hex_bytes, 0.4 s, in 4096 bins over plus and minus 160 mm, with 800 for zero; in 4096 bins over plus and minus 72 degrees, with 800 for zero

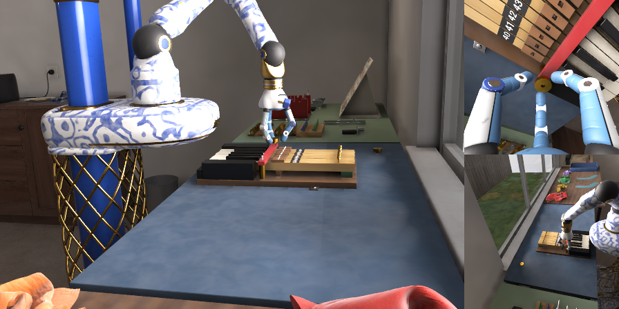R 117 287 1423, 0 100 1, -98 0 19, 34, tips 0 -24 146, 22 13 146, -22 12 147. Base. Camera 1137, -1 23 97, 100 5 0

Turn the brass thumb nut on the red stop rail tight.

80B80F801800800800C3180080080080080080080F7FE801800800800
